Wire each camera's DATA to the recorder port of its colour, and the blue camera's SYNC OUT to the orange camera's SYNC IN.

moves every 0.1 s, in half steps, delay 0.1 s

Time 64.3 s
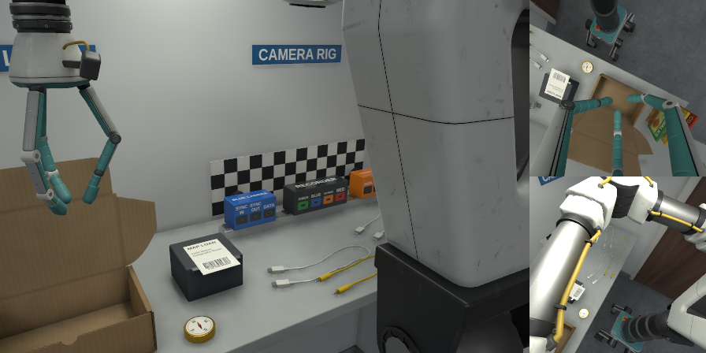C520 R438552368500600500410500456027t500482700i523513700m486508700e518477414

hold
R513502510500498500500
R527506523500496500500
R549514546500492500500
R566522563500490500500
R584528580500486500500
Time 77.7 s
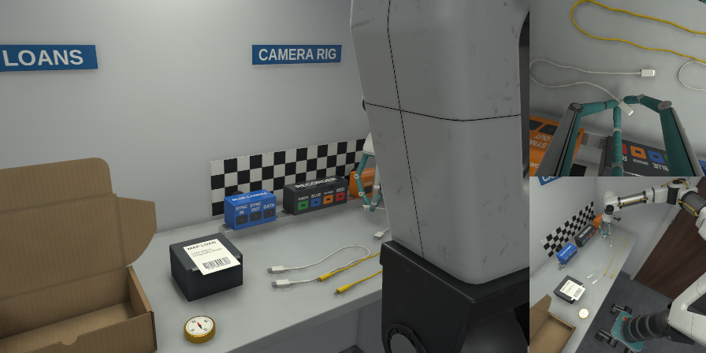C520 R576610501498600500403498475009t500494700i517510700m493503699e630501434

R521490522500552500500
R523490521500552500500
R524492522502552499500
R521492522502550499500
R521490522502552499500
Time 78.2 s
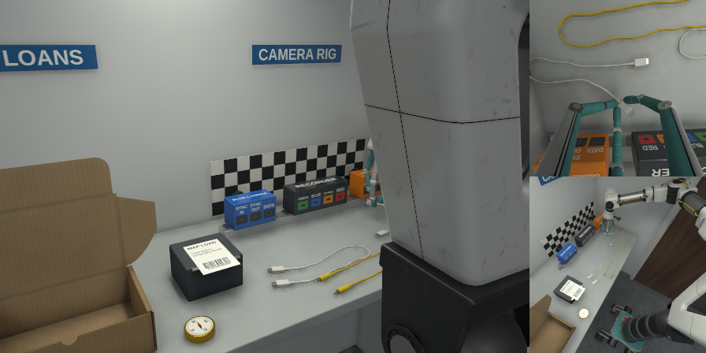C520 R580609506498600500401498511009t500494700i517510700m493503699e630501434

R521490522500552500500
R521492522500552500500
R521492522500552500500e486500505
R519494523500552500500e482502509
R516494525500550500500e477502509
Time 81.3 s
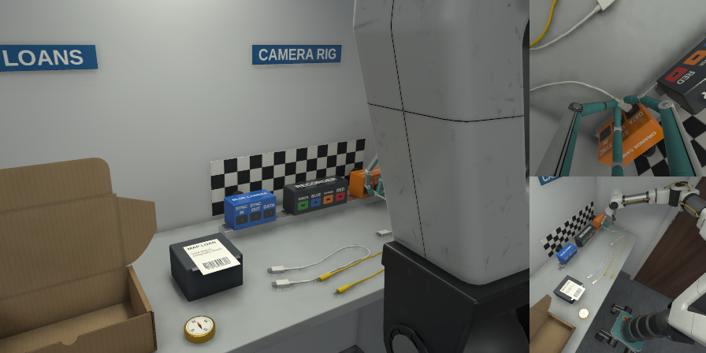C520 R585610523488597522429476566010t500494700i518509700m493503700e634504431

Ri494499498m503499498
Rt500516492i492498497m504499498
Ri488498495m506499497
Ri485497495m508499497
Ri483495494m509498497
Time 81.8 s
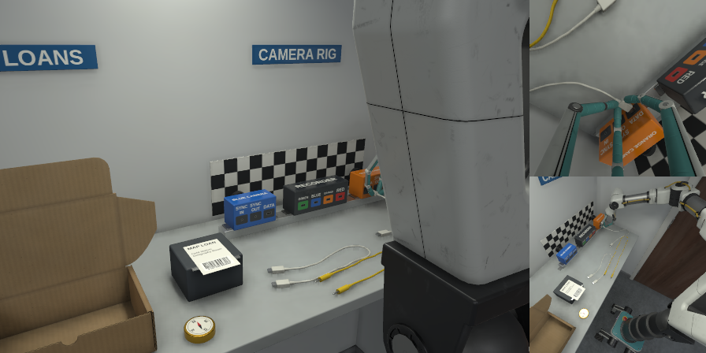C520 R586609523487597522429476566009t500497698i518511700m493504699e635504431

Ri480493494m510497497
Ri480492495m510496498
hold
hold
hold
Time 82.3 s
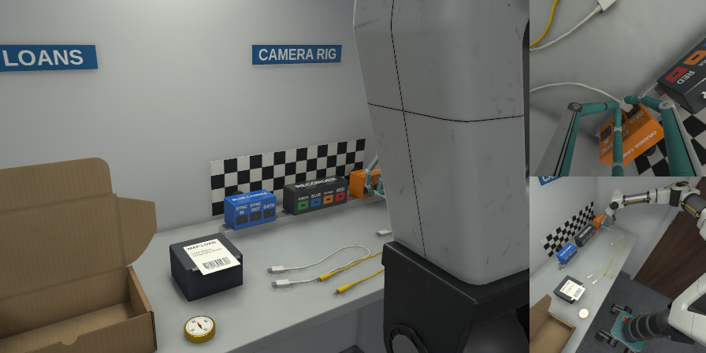C520 R586609523487597522429476566008t500496698i518510700m494504700e635504431

hold
R487494502
R484494505
R480492507
R480492510e482498509
R478492511
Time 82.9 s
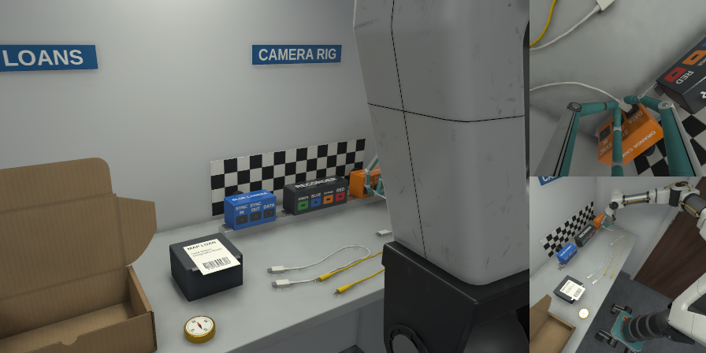C520 R585609523487597522429476566008t500495698i517509700m493502700e634504431

R480492513
R479492515
R479492515
hold
Ri497503499m502504499
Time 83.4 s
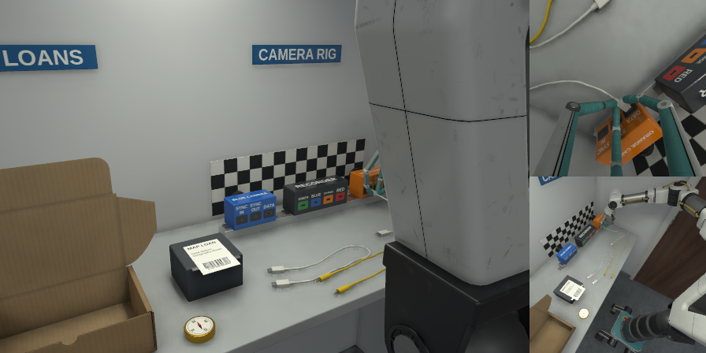C520 R584609524488597521429477566010t500492699i517507700m493500700e632504432

R485492506i495505498m503508498
R490492500i493507498m504510498
R491492494i489507497m506510498
R494492492i487505498m508508499
R494492492i485500497m510504499
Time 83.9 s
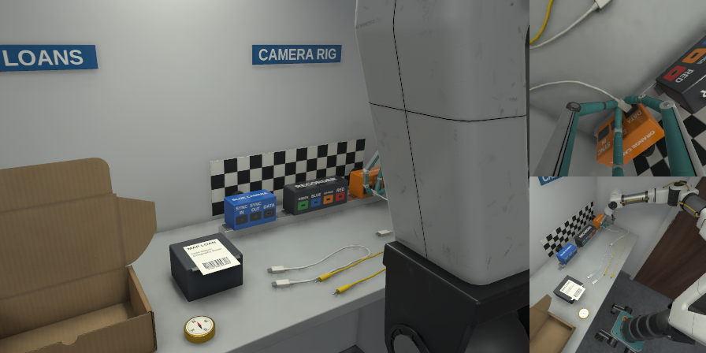C520 R585609523488597521429476566012t500495698i517513699m492507699e633503431

R495492494
hold
hold
hold
R490494503
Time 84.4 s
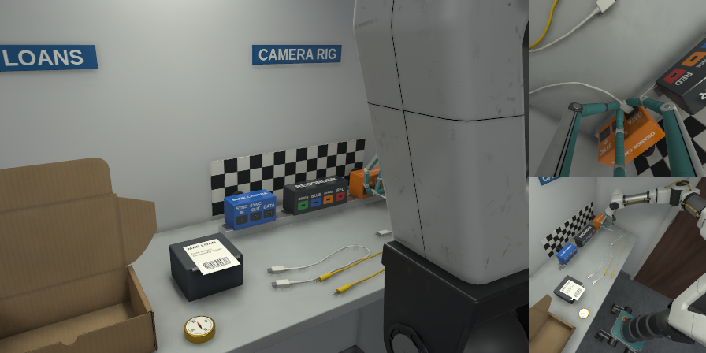C520 R585609522487597522429476566012t500499697i516517700m492510700e635503431

R486494505
R483494508
R481492512
R480492513
R479494515
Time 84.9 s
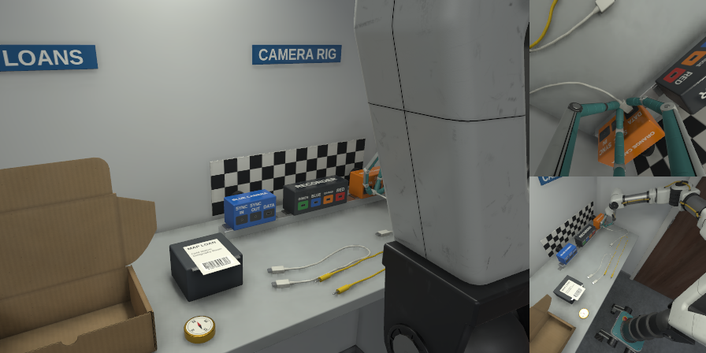C520 R585609523488597522429476566011t500497697i517515700m492508700e634503431

R478494517
R479494518
R480494517i499494499m502495499
R479494518i498489499m504492499
Ri496486498m506490498
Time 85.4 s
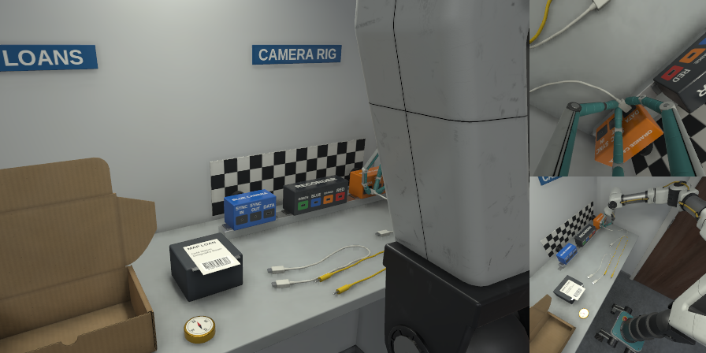C520 R584609524487597521429476566011t500493699i518510700m492503700e631504432

Ri493486497m508492497
R491496504i490490496m510496496
R496498498i488496496m512501496
R501498492i485501495m514506495
R503498488
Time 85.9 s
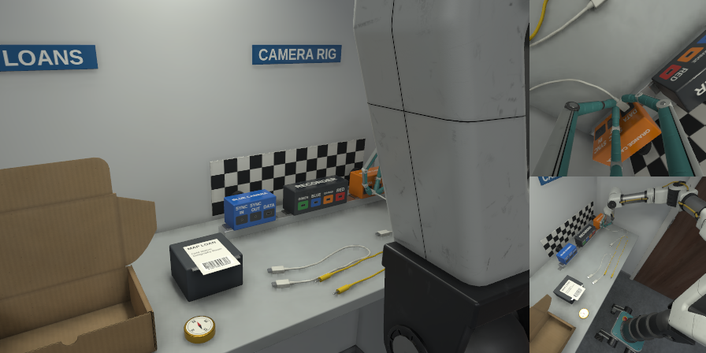C520 R583609524487597522429476566009t500493699i517507700m493502700e632504432

R503496488i498502500m502501500
R502496489i496499499m503499499
Ri494496499m505495499
Ri492492497m508494497
Ri489488497m509493497
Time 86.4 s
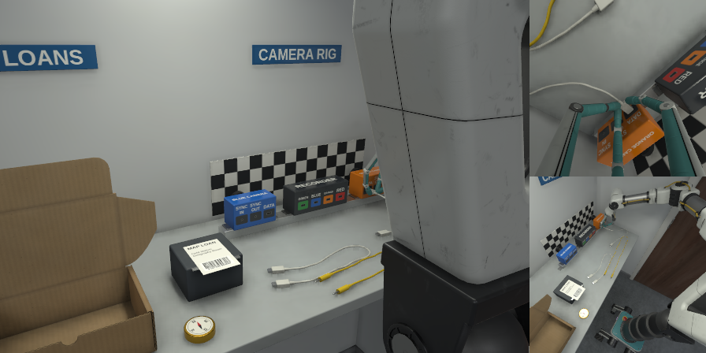C520 R585609523487597522429475566006t500500697i518513700m493503700e635504431

Ri487485495m510494496
Ri485482494m510495495
R496494495
Rt500485502i507506500m490506500
Ri510510500m488508500
Rt500484503i511513500m487509501
Rt500484502i504505500m496503501
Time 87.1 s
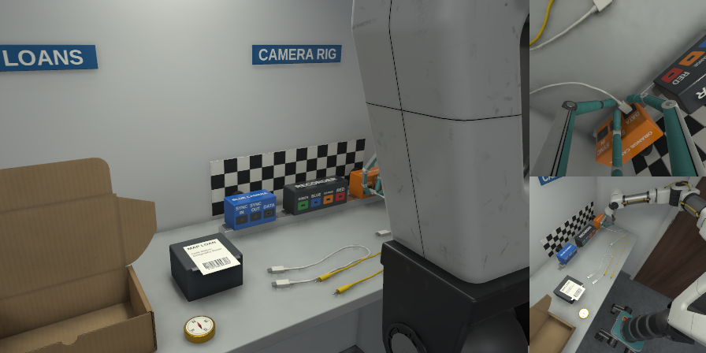C520 R584609523487597522429475566032t500485699i526518700m483509700e635504431

Rt500494501i498497500m503499501
Rt500501500i495494500m508496500
Ri496495499m506498499
Rt500504499m502500499
Rt500502500m499501500
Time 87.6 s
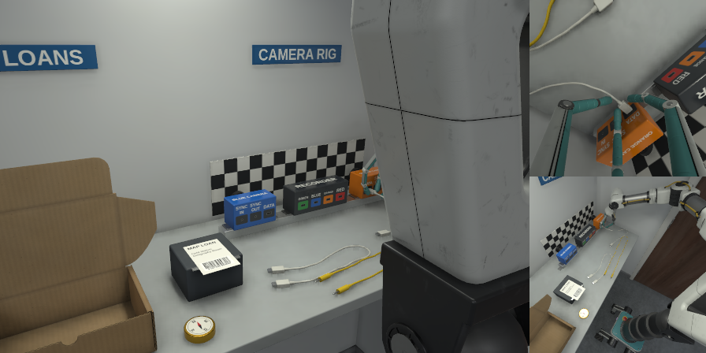C520 R584609523487597522429475566026t500482700i522514700m487507700e635504431

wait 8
R502480489
R503464480500498500500
R503458468499488498500e526476488
R502464456496476498500
R499478451495462496500
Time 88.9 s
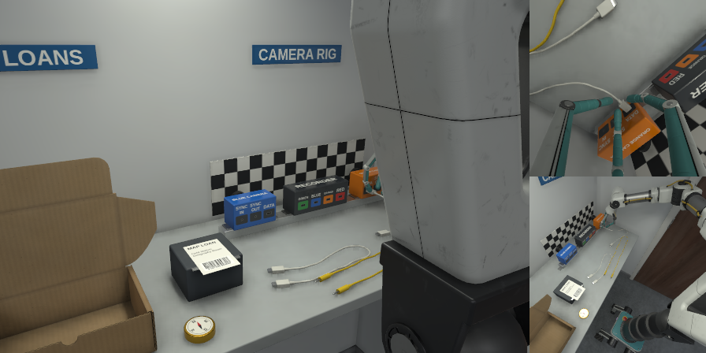C520 R585604520486597522427475564026t500482700i522514700m487507700e639501429

R498488454494456495500
R495494456494452495500
R495498459492450493500
R495500459494450492500
R495502459494450492500
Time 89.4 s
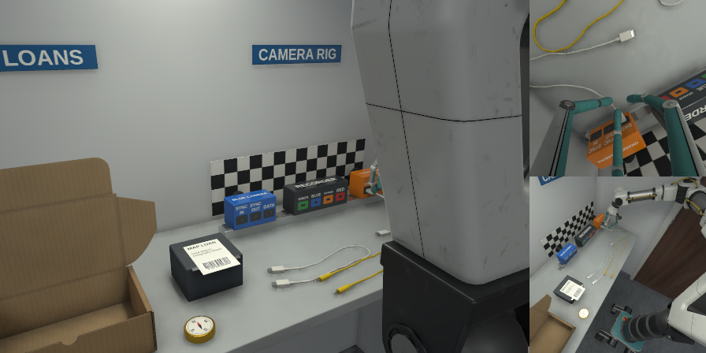C520 R584603511484598513410480540026t500482700i522514700m487507700e641499427

R495502459495450494500
R495502459497450492500
R493502460497450492500
R493502460496450491500e492496506
R493502460497450492500
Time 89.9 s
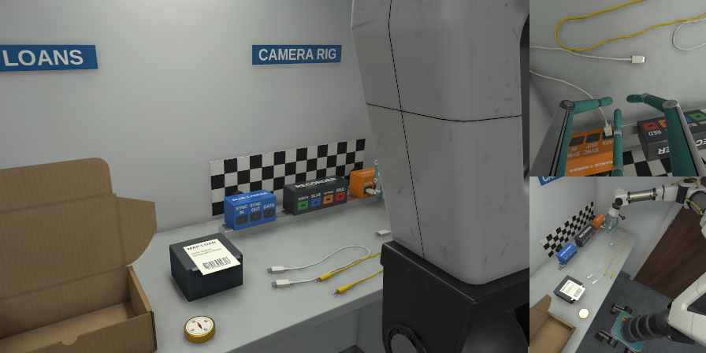C520 R583604503486599505401486507026t500482700i522514700m487507700e641499427

R492502459498450491500
R495502459498450491500
R493504458500450490500
R493504458500450490500
R493504458500450490500
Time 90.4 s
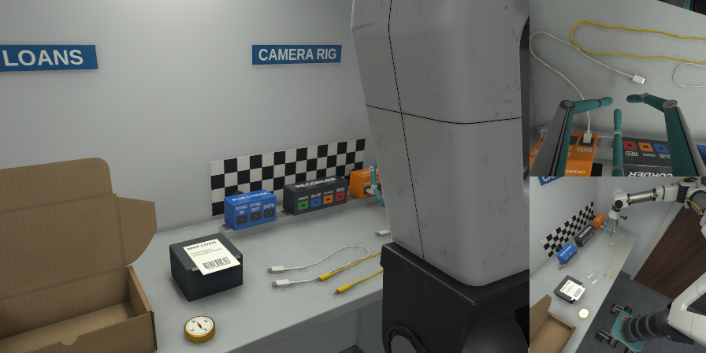C520 R582605495492600500404492474026t500482700i522514700m487507700e642499427

R493504458501450492500
R493506458501450492500
R493514453502458493500
R493522450501468494500
R495530459500480497500e502502499
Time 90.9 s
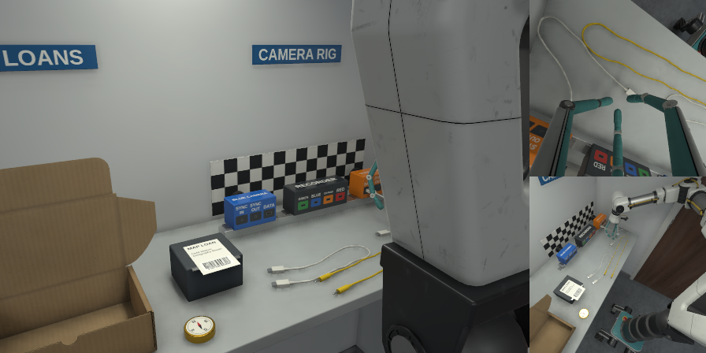C520 R581607487498600499417498444026t500482700i522514700m487507700e643499426

R497530472e497504502
R498522487e495502504
Re497508500
hold
hold
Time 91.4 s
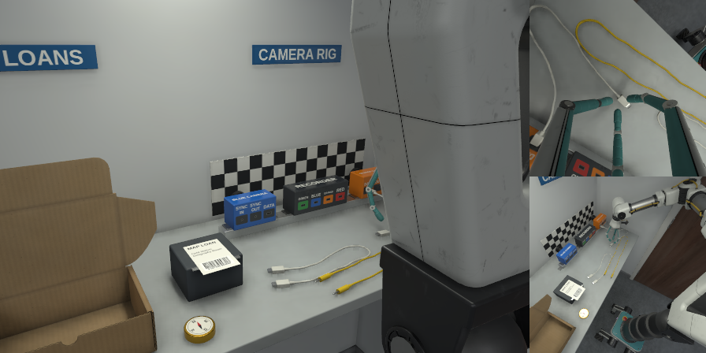C520 R581612483498600499421498439026t500482700i522514700m487507700e643500426

hold
hold
R499508498
R499518498
R499528498502498499500
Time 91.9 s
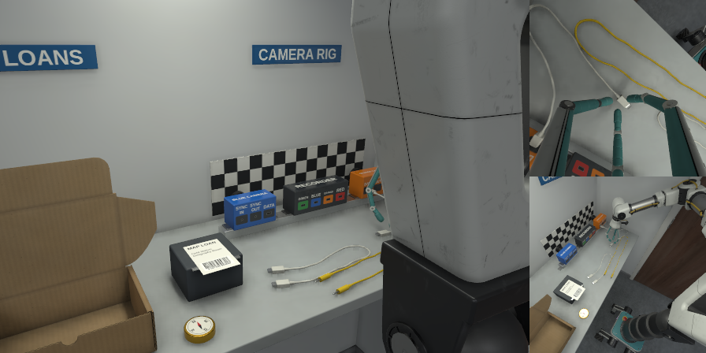C520 R581613483498600499421498439026t500482700i522514700m487507700e642501426

R500532500
R499532498
R499526498
R500516497
hold
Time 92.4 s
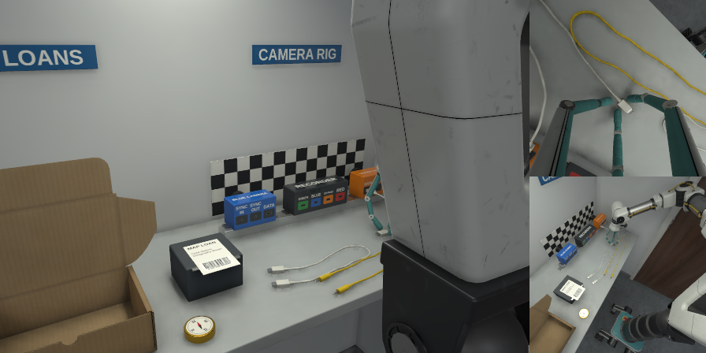C520 R581620484499600499422499438026t500482700i522514700m487507700e640503427

hold
hold
hold
Rt500509500i493495500m507496500
Rm508495500
Rt500509500m513493499
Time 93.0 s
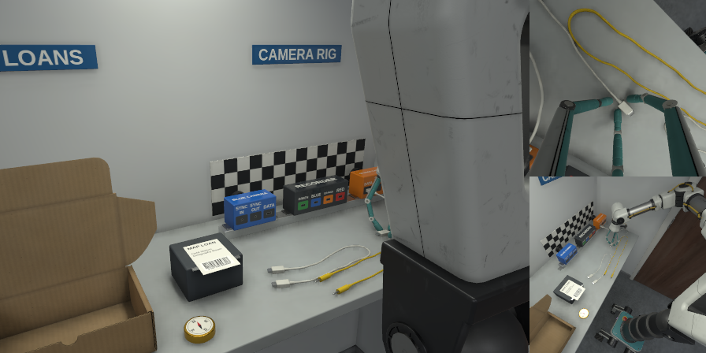C520 R581620484499600500422499438017t500488700i519511700m490505700e640503427

Rt500503500i495498500m514493498
Rt500501500i492497499m515494496
Rt500500499i488496497m514496494
Ri484494495m510499494
Ri480493493m506504495
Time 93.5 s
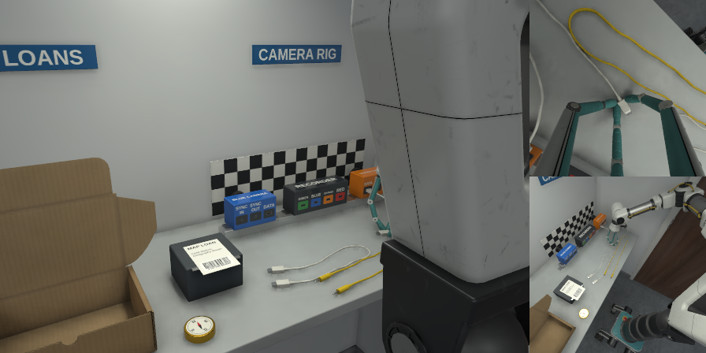C520 R581620484499600500422499438011t500490700i519511701m496500700e640503427

Rt500501500i478492493m504508496
Ri478491492m505510497
Ri500497500m504502501
Rt500501500i502496500m509500502
Ri503495500m512500502
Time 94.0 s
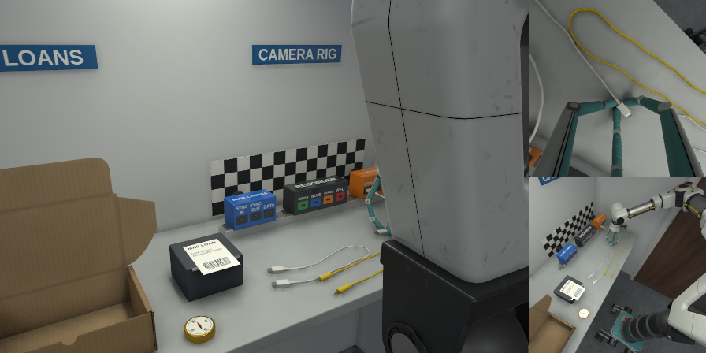C520 R581620484499600500422499438012t500491700i516510700m490504700e640503427

Ri499495499m514500500
Ri494497498m514500498
Ri488499497m512500495
hold
R499490496500502500500
